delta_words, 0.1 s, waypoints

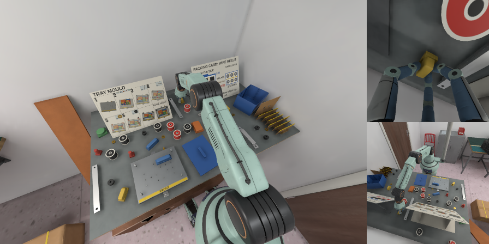R -24 666 759, -6 94 33, -93 7 -37, 20, tips 0 -25 148, 13 9 149, -10 7 149. Base. Head -25 52. Camera 1521, 0 79 62, 100 0 0

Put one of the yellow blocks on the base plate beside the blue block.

R up 50 near 20 tipnear 2 cw 8 tipleft 2 close 16t500509498i498495499m504496498 B501500500 E500499
